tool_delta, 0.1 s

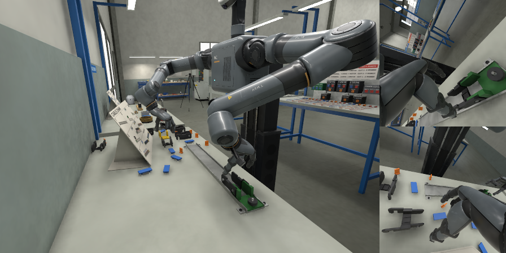R -144 294 981, -4 99 13, 96 8 -28, 54, tips 16 -2 124, 28 94 125, 6 44 75, -13 40 66. L 161 317 593, -11 91 40, -88 10 -46, 56, tips 16 6 123, 27 -89 125, 6 -44 68, -13 -41 61. Base. Camera 410, -1 27 96, 100 3 0

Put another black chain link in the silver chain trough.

R548481528510523469500t500500500i500500500m500500500r500500500 L501501499501500500501t500498500i500496500m500500506r500501504 B500500500
